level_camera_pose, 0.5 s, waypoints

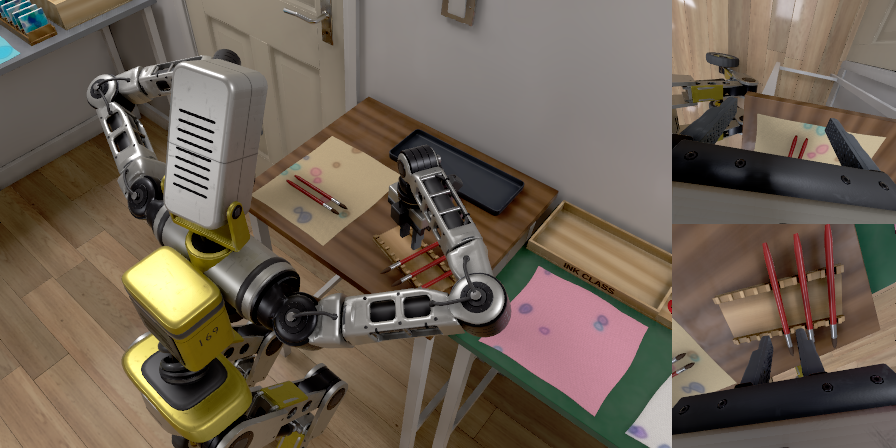R 127 911 762, 0 100 0, 52 0 -86, 30. L -263 892 1062, 0 100 0, 69 0 72, 110. Base. Camera 1004, -2 75 66, 100 3 0
R532728441500600500552500414030 L434723516500600500569500572110 B500500500

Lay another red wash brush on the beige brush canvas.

R536744443500600500552500414030 L434723515
